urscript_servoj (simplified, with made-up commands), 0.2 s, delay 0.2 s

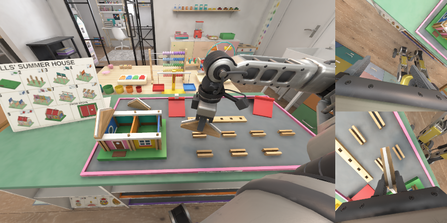R joints 93 73 -87 134 -85 94 16, 310 -260 128, -1 0 -100, -71 71 0, 21. L joints 20 115 18 125 -47 105 -140, 243 322 318, 0 0 -100, 0 -100 0, 110. Torso joints 357. Base. Head -25 42. Camera 116 -35 437, 67 -32 -67, -42 -91 0
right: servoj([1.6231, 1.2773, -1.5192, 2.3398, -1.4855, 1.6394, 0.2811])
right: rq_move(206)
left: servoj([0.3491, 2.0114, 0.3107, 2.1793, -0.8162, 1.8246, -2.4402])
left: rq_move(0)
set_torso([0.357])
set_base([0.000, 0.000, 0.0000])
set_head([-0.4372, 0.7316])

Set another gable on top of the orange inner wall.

right: servoj([1.6697, 1.0305, -1.4760, 2.2161, -1.4174, 1.6818, 0.6934])
right: rq_move(255)
left: servoj([0.3506, 2.0098, 0.3097, 2.1793, -0.8163, 1.8252, -2.4400])
set_base([0.000, 0.000, 0.0005])
